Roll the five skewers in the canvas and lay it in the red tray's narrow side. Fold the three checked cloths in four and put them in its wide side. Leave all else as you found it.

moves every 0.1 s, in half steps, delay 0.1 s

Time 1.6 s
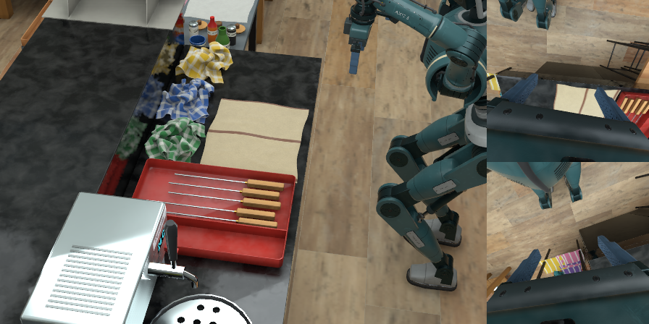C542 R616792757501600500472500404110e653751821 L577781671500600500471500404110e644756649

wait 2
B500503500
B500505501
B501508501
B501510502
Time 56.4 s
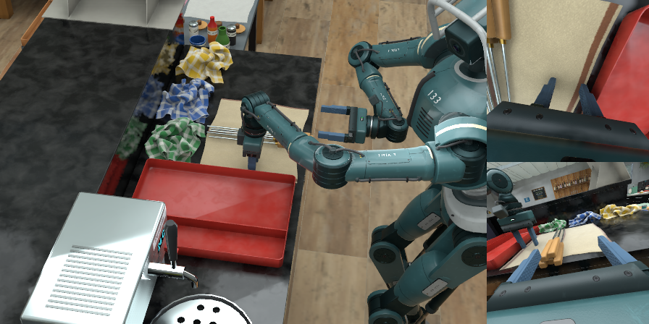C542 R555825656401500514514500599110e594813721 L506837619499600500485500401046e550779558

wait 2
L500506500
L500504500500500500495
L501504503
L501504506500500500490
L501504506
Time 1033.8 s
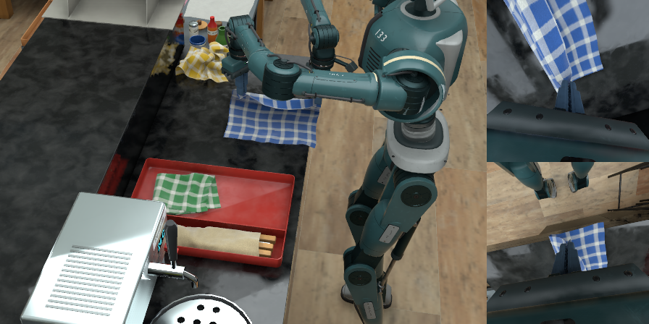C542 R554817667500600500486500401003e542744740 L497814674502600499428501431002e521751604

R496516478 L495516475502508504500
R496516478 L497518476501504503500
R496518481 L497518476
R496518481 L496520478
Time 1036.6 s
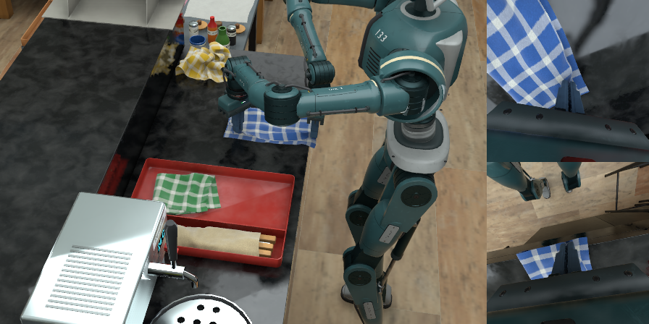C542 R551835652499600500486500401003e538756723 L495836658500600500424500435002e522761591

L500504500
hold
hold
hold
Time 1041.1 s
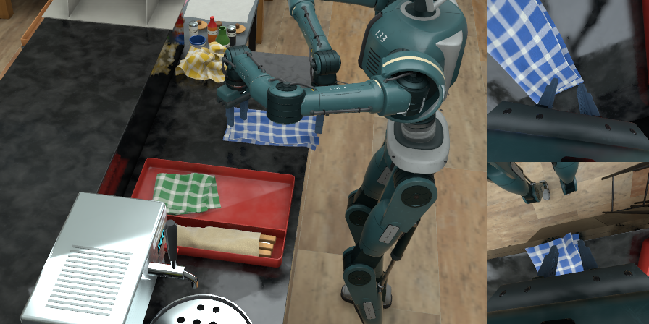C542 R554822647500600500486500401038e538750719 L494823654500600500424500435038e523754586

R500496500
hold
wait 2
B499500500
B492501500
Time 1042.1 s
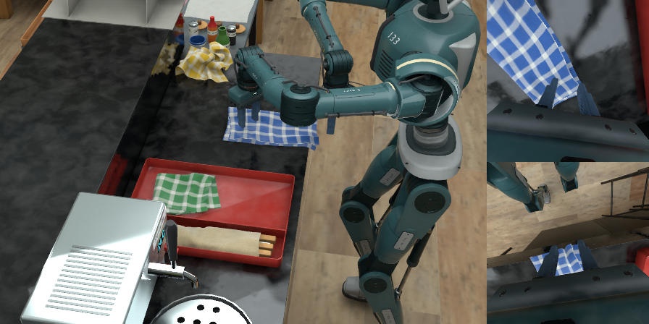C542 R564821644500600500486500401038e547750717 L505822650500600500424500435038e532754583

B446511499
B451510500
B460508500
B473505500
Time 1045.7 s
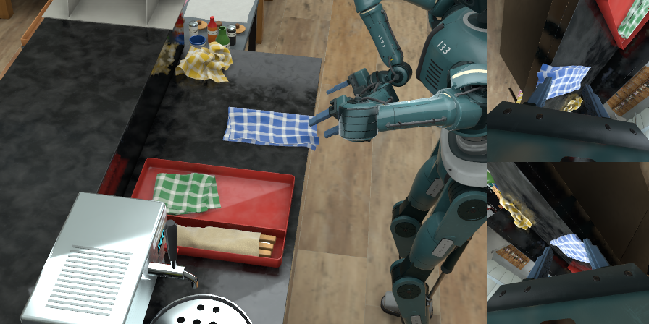C542 R566825677420558513545574450060e579734707 L551818639425564519434427486060e563751566

R498524496516478516500e485554487 L531530504499516523500
R498524496515476517500e484570513 L525532505499516523500e493552529
R497522498515476517500e489588555 L518530505499516523500e500558514
R497520501514480515500e497594580 L511528505500514522500e504562501
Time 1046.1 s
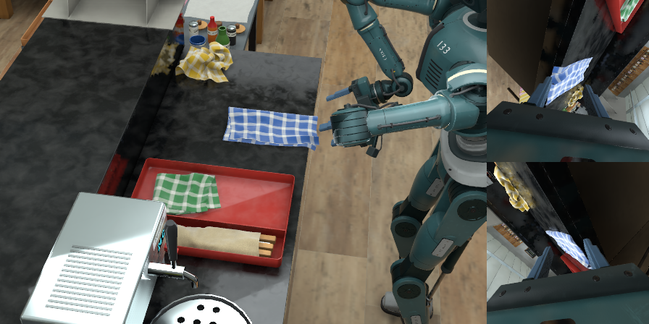C542 R565830676411546504542584467060e576746704 L557825640418550528447416494060e561760572

R497518501513482513500e508584578 L507528507500512517500e508558491
R497516498510482514500e514572568 L504530505500512514500e512550486
R497516498511482512500e517562560 L502530504499512516500e513546485
R497514501513482513500e521554555 L501528503499510516500e516546484
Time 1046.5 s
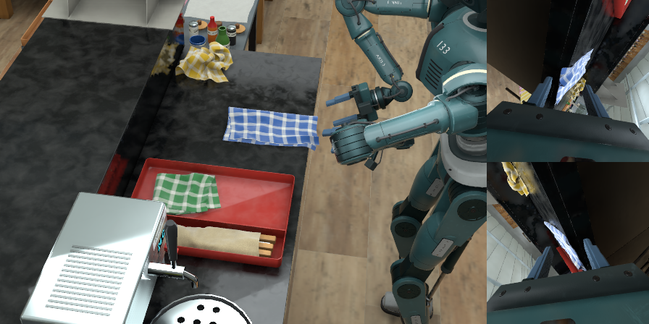C542 R564834675407537495537591480060e577764721 L559831641415539536458409499060e562773571

R498512499513482513500e524548550 L501526503499510516500e517544482
R498512499511482512500e525540546 L502522504500512514500e517534482
R498510499511482512500e525530541 L502516504500510514500e512528482
Re516518526 L502510501500506510500e509518487
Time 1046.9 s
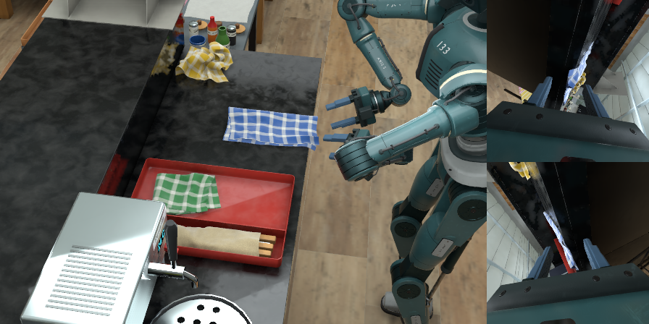C542 R564837675405529487530595492060e582775732 L559836641414530541468405503060e566782567

R500500500501496503500 Le504508493
hold
R500500500500500500500
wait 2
R498500499 L497498501
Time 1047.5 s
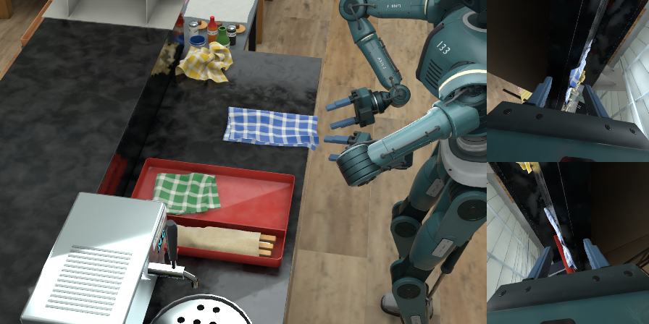C542 R564837675405526483527596496060e584777735 L559837642414526544473404504060e567785566

hold
R498500499 L497500501
hold
hold
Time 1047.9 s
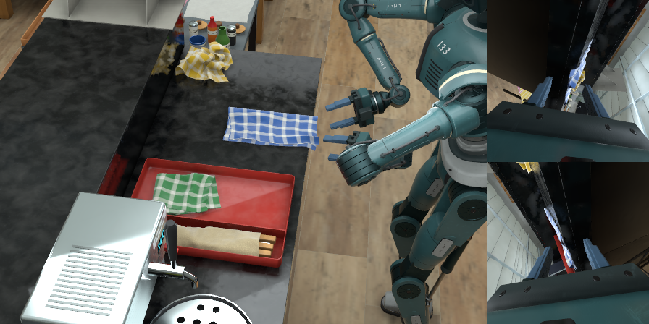C542 R564837675405526483527596496060e584777735 L559837642414526544473404504060e567785566

hold
R497500498500500500497 L496500502500500500497
R491500496500500500495e507506512 L492500504e504504491
R485500497e510506517 L487500508e506506487
R482500498e508504513 L483502510500500500497e507506490
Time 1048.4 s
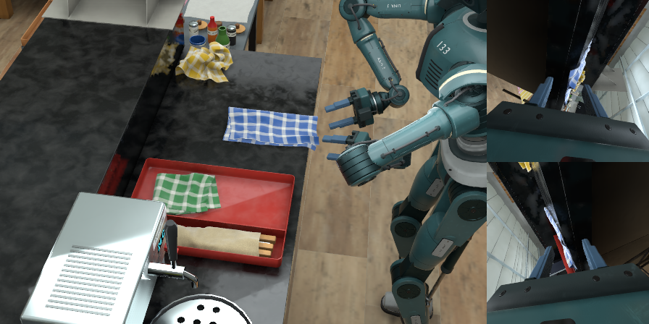C542 R563837675405526483527596496055e584777736 L558837642414526543473404504057e567785565

R479500495e507502512 L482502512e506506492
R479500495500500500494e507504512 L480502511e504504493
R479500495e507504512 L478502511e503504495
R479500495e506504509 L479502513500500500496e503506495
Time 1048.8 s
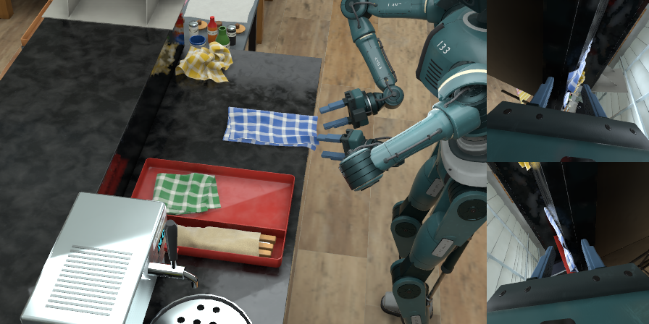C542 R558837674405526483527596496049e586778739 L554838644414526543473404504054e569786563

R479500495e506504509 L482502512e503506495
R482500495500500500495e506506509 L483502510e503506495
R486500495e506506509 L486500507
R489500498e508508510 L489500505
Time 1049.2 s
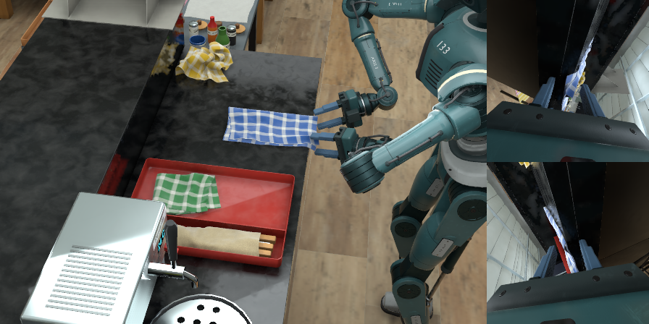C542 R554837672405526483527596496044e587780741 L549838647414526543473404504050e570788563

R493500500 L494500505
R497500501 L498500503500500500497
L500500500500500500497
hold
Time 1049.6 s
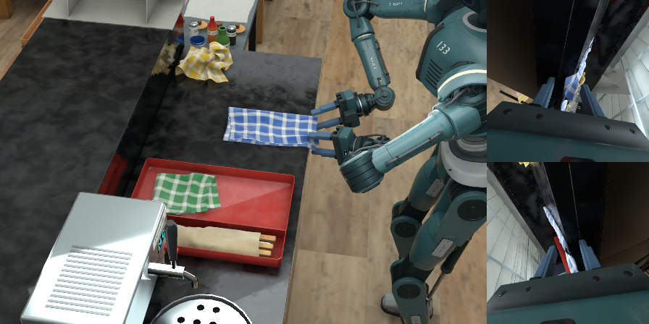C542 R552837672405526483527596496044e588781742 L548838648414526543473404504047e569787563

hold
hold
R500500500500500500495 L500500500500500500494
Re507506507 L500498500e506506492
R500500500500500500495 Le508508488
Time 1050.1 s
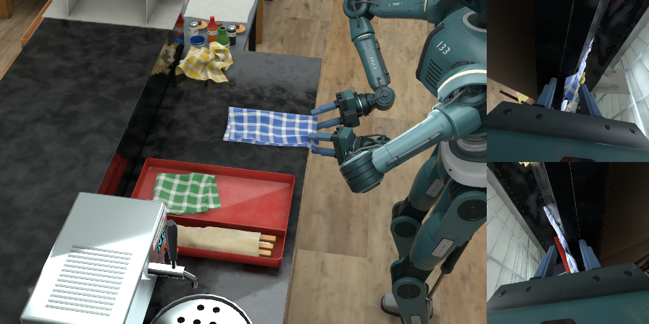C542 R552837672405526483527596496043e588780742 L548838648414526543473404504041e569787563

hold
hold
R500500500500500500495 L500500500500500500495
Re507508507
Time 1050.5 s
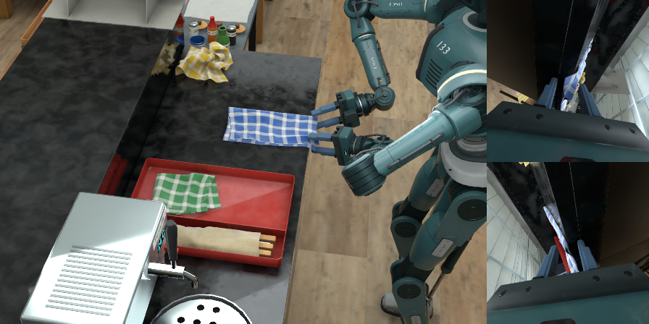C542 R552837672405526483527596496038e589781743 L548838648414526543473404504041e570789562

R500498500500500500495 L500498500500500500495
Re511510512
L500498500500500500497
Re509508508
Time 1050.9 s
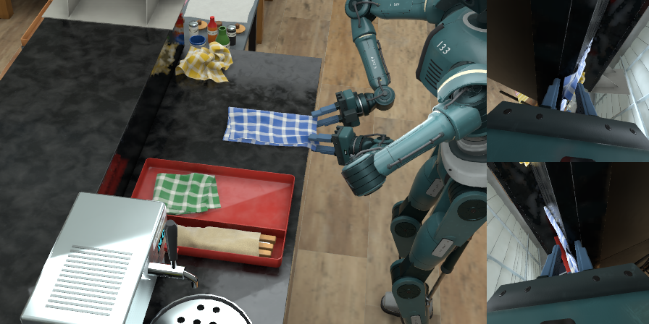C542 R552837672405526483527596496028e590783744 L548838648414526543473404504031e570788562

hold
hold
R500500500500500500495 L500500500500500500495
hold
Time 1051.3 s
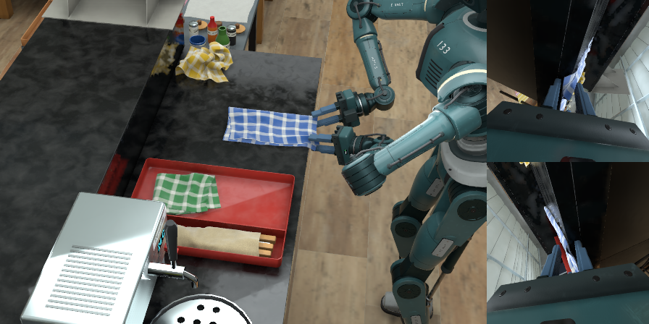C542 R552837672405526483527596496028e592784745 L548838648414526543473404504028e570788562

Re507508507 L500498500500500500497
R500500500500500500497
hold
hold
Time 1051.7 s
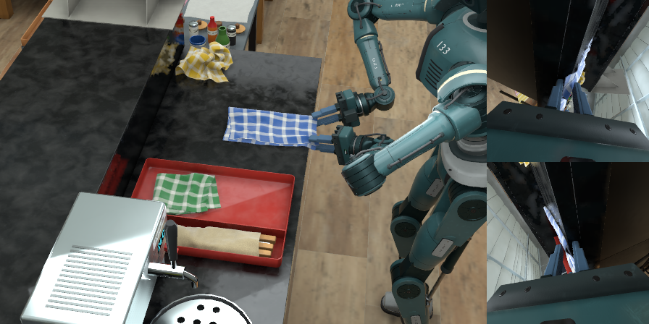C542 R552837672405526483527596496020e593785746 L548837648414526543473404504020e570788561

R500500500500500500495 L500500500500500500495
Re505504506
L500500500500500500497
Re507506507
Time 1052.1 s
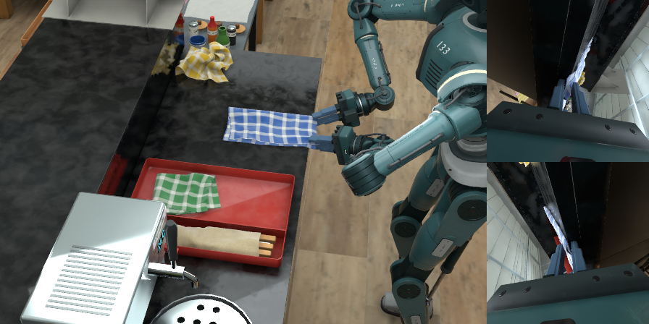C542 R552837672405526483527596496015e593786747 L548837648414526543473404504015e570788561

hold
hold
R498498499500500500497
R498498499500500500495 L500500500500500500497
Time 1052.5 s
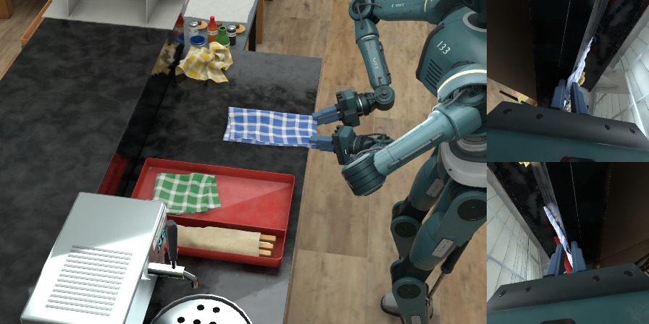C542 R552837672405526483527596496015e594787747 L548837648414526543473404504012e570788561

R498498499499500502496 L500498500500500500497
L500498500500500500497
hold
R497498501 L501504498500500500505
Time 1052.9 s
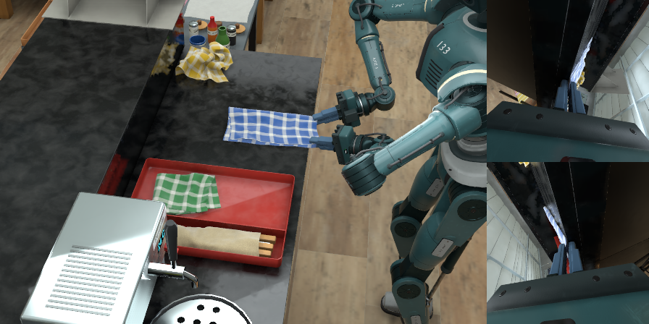C542 R552837672405526483528596496007e594787747 L548837648414526543473404504004e570788561

R497498501500500500497 L501504498501500498497
L500502500499500497497
L499498502498500499497
R496498499
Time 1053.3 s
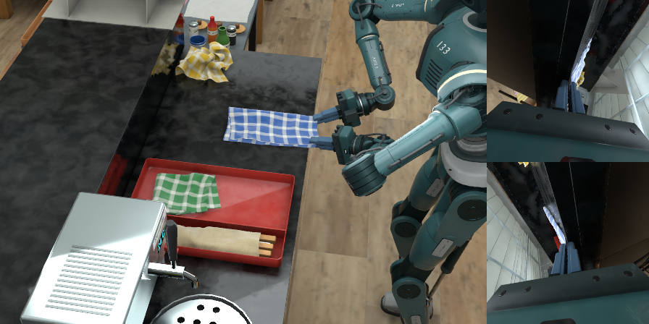C542 R553837672405527483528596496003e594787747 L547836648414526543473404503003e570788561

hold
hold
R497494501501500498500 L501498498499500497505
R500488500501502496500 L503492499499502494500
R504484498501502496500 L503486499500500493500
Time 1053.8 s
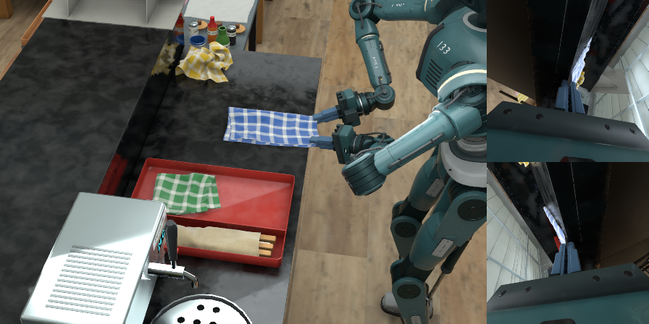C542 R552836672405527483529596496003e594786748 L548836648414527543472404504003e570788561

R507482497499502494500 L503482499499500494500
R504478498499504494500 L500478500499500494500
R501478498500504493500 L498476499500500493500
R499476497500502490500 L498476496500500490500
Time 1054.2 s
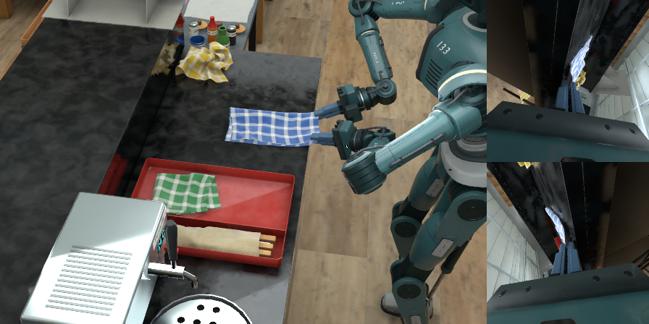C542 R553832672406531485532595495003e593784748 L548833648416531543467406505003e570785559

R497474498499502487500 L498474499499502487500
R495472497498502484500 L494472498497502486500
R493468496498502484500e491464503 L492470494496500485500e495456487
R492466494498500484500e489460502 L492468494498500484500e497452483
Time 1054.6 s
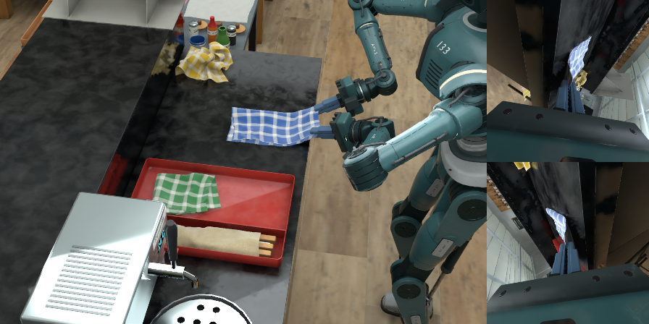C542 R552826671409540486541591494003e593780749 L547827647419539544459409506003e570779556

R490464493498500484500 L490468493498502484500
R488464492497502486500 L488466492497502486500
R488462489497502486500 L490462490498500484500
R488462489498500484500 L490464490498500484500
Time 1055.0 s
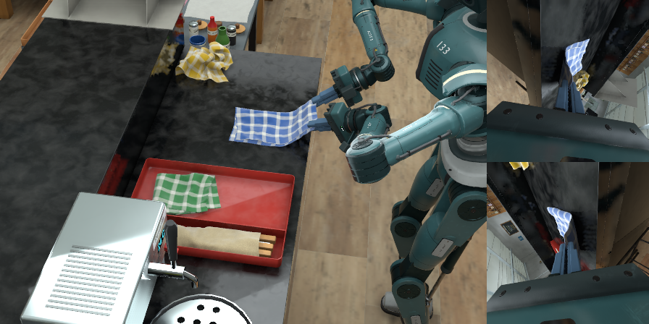C542 R550819670414550487551586493003e591772750 L545819645425549544449414508003e570768552

R490460490498500484500 L490464490498502484500
R490462490498502484500 L491464489497502486500
R491462489498502484500 L491464489497502486500
R491462489497502486500e491462492 L492464487497500486500
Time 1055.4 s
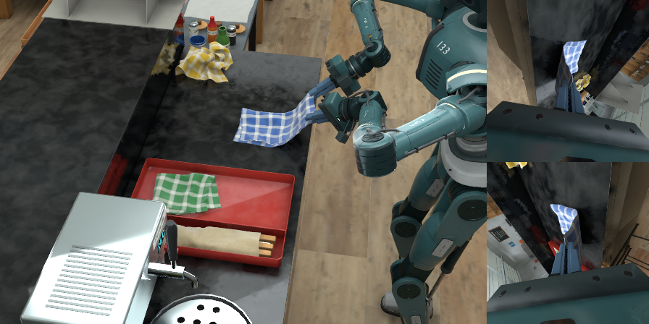C542 R548810667421560487561579491003e589764749 L543811643431558544439421509003e572759547

R490462486498500489500 L493464486499500487500
R490462483500500490500 L492464483499500487500
R491462482499502487500 L491464482499500487500
R491462482499502487500 L492464480498502489500e523466480
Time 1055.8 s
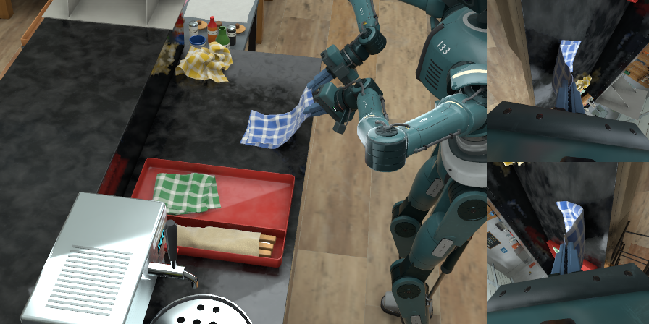C542 R546802664427567487568573490003e587757747 L541803640438565544432428510003e576751542

R490462479500500490500 L490464479500502490500e526466479
R490462476500500490500 L491464477501500488500
R490462476499500487500 L492464476499500487500
R490462476499502487500 L491464474498500489500
